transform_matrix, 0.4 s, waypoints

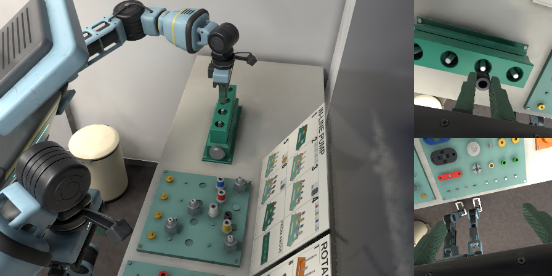R 423 -280 378, 0 0 -100, 0 -100 0, 110. L 544 447 167, 1 0 -100, 0 -100 0, 20. Base. Camera 675 -589 982, -13 71 -69, 99 17 -1
right matrix: 1.000 -0.002 0.002 0.423 -0.002 -1.000 -0.003 -0.280 0.002 0.003 -1.000 0.378; gripper: 0.110
left matrix: 1.000 0.001 0.009 0.544 0.001 -1.000 -0.004 0.447 0.009 0.004 -1.000 0.167; gripper: 0.020
base: 0.000 0.000 0.000

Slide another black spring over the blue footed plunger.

right matrix: 1.000 -0.002 0.001 0.423 -0.002 -1.000 -0.004 -0.280 0.001 0.004 -1.000 0.378
left matrix: 1.000 0.002 0.009 0.545 0.002 -1.000 -0.003 0.447 0.009 0.003 -1.000 0.146; gripper: 0.000
